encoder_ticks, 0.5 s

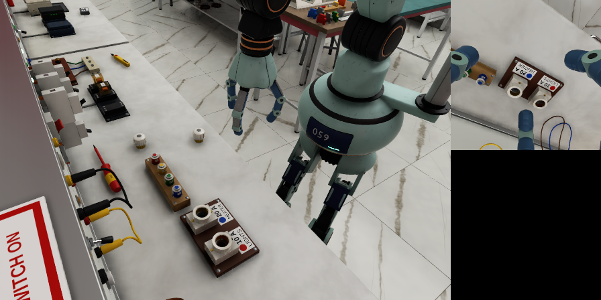R joints 13 9 113 2 51 -88, 400 -89 229, -1 0 -100, 27 96 0, 88, tips 0 -58 147, 43 25 147, -43 25 147. Torso joints 278. Base. Camera 856 199 607, -60 -45 -67, -64 77 5
2191,2154,3330,2072,2625,1049,88,0,-58,147,43,25,147,-43,25,147,278,0,0,2048

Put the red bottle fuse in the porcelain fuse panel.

2286,2268,3207,2081,2641,1065,49,0,-38,147,23,14,147,-23,14,147,278,0,0,2048
